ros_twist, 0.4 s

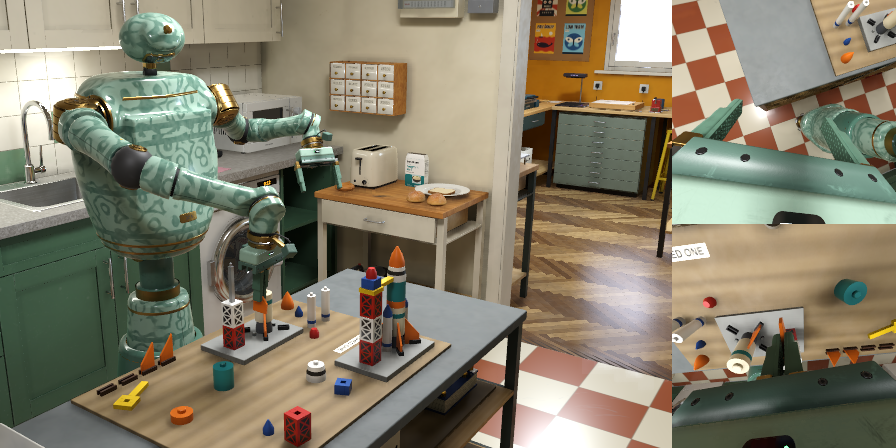R 536 -158 167, -9 -1 -100, 12 -99 0, 4. L 264 443 271, 43 -25 -87, -51 -86 0, 110. Base. Camera 1548 -1287 759, -56 78 -27, 82 58 0

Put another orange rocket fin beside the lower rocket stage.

right_twist: {linear: {x: -0.040, y: 0.218, z: 0.031}, angular: {x: -0.03, y: 0.05, z: 1.01}}
right_gripper: {position: 0.000}
left_twist: {linear: {x: 0.000, y: 0.000, z: 0.000}, angular: {x: 0.00, y: 0.00, z: 0.00}}
left_gripper: {position: 0.110}
cmd_vel: {linear: {x: 0.000, y: 0.000}, angular: {z: 0.000}}
